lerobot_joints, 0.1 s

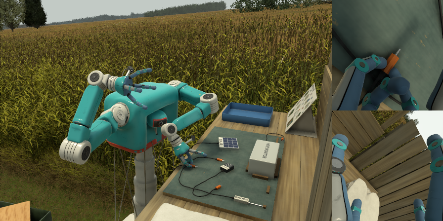R joints 32 78 53 137 -94 89 -61, 316 -373 497, 97 23 -7, 24 -95 18, 126, tips 0 -73 123, 72 0 123, 0 72 123, -72 0 123. L joints 96 2 -90 100 -119 95 133, 353 -69 32, 54 13 -83, 81 18 55, 67, tips 0 98 106, 11 0 123, 0 17 79, -10 0 123. Torso joints 450. Base. Camera 964 -1226 783, -52 79 -33, 84 55 0
{"right_j1.pos": 32.1, "right_j2.pos": 77.6, "right_j3.pos": 52.6, "right_j4.pos": 137.4, "right_j5.pos": -94.4, "right_j6.pos": 88.9, "right_j7.pos": -61.3, "right_grip.pos": 100, "right_thumb_x.pos": 0.0, "right_thumb_y.pos": -72.6, "right_thumb_z.pos": 123.2, "right_index_x.pos": 72.4, "right_index_y.pos": 0.0, "right_index_z.pos": 123.3, "right_middle_x.pos": 0.0, "right_middle_y.pos": 72.4, "right_middle_z.pos": 123.3, "right_ring_x.pos": -72.4, "right_ring_y.pos": 0.0, "right_ring_z.pos": 123.3, "left_j1.pos": 95.9, "left_j2.pos": 2.0, "left_j3.pos": -89.9, "left_j4.pos": 100.2, "left_j5.pos": -118.6, "left_j6.pos": 95.3, "left_j7.pos": 132.5, "left_grip.pos": 53, "left_thumb_x.pos": 0.0, "left_thumb_y.pos": 98.0, "left_thumb_z.pos": 105.6, "left_index_x.pos": 11.0, "left_index_y.pos": 0.0, "left_index_z.pos": 122.8, "left_middle_x.pos": 0.0, "left_middle_y.pos": 17.2, "left_middle_z.pos": 79.4, "left_ring_x.pos": -10.4, "left_ring_y.pos": 0.0, "left_ring_z.pos": 123.1, "t1.pos": 449.7, "forward.pos": 0.0, "left.pos": 0.0, "turn_left.pos": 0.0}

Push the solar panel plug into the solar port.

{"right_j1.pos": 32.1, "right_j2.pos": 77.6, "right_j3.pos": 52.6, "right_j4.pos": 137.4, "right_j5.pos": -94.4, "right_j6.pos": 88.9, "right_j7.pos": -61.3, "right_grip.pos": 100, "right_thumb_x.pos": 0.0, "right_thumb_y.pos": -72.5, "right_thumb_z.pos": 123.2, "right_index_x.pos": 72.3, "right_index_y.pos": 0.0, "right_index_z.pos": 123.3, "right_middle_x.pos": 0.0, "right_middle_y.pos": 72.3, "right_middle_z.pos": 123.3, "right_ring_x.pos": -72.3, "right_ring_y.pos": 0.0, "right_ring_z.pos": 123.3, "left_j1.pos": 97.4, "left_j2.pos": 4.5, "left_j3.pos": -87.5, "left_j4.pos": 102.5, "left_j5.pos": -116.7, "left_j6.pos": 96.6, "left_j7.pos": 131.6, "left_grip.pos": 54, "left_thumb_x.pos": 0.0, "left_thumb_y.pos": 98.1, "left_thumb_z.pos": 105.4, "left_index_x.pos": -6.2, "left_index_y.pos": 0.0, "left_index_z.pos": 113.2, "left_middle_x.pos": 0.0, "left_middle_y.pos": 17.1, "left_middle_z.pos": 79.4, "left_ring_x.pos": 6.0, "left_ring_y.pos": 0.0, "left_ring_z.pos": 113.6, "t1.pos": 449.8, "forward.pos": 0.0, "left.pos": 0.0, "turn_left.pos": 0.0}
